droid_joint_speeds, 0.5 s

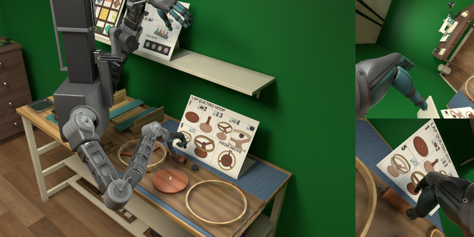R joints 46 42 -61 133 25 -70 24, 459 -35 90, 39 -4 -92, 61 76 23, 35, tips 15 13 124, 15 81 125, 6 44 74, -10 40 66. L joints 152 -4 -81 42 101 -80 4, 436 -115 733, 56 4 -83, -58 73 -36, 96, tips 15 12 123, 21 -106 124, 4 -106 125, -13 -107 122. Torso joints 273. Base. Camera 520 -1416 1098, -5 86 -51, 100 7 3

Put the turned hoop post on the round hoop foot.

[-0.30, 0.23, 0.11, 0.18, -0.09, 0.48, 0.17, 0.63, 0.000, 0.000, 0.000, 0.000, 0.000, 0.000, 0.000, 0.000, 0.000, 0.000, 0.000, 0.000, 0.00, 0.00, 0.00, 0.00, 0.00, 0.00, 0.00, 0.00, 0.000, 0.000, 0.000, 0.000, 0.000, 0.000, 0.000, 0.000, 0.000, 0.000, 0.000, 0.000, 0.000, 0.000, 0.000, 0.000]
